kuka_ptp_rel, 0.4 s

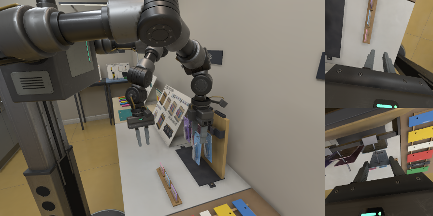R joints 97 6 -127 76 -57 18 -34, 581 -125 202, -4 -1 -100, 27 -96 0, 57. L joints 89 -9 -123 109 -48 -22 -50, 357 -66 151, 8 -25 -97, -95 -31 0, 24. Torso joints 938. Base. Camera 448 -710 543, 0 94 -34, 100 -2 -5

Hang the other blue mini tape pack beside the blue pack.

R: PTP_REL {A1 -0.44, A2 1.25, A3 0.73, A4 1.64, A5 3.41, A6 -6.93, A7 0.84}
R: GRIP(52.8)
L: PTP_REL {A1 0.00, A2 0.06, A3 -0.02, A4 0.02, A5 0.04, A6 -0.01, A7 -0.06}
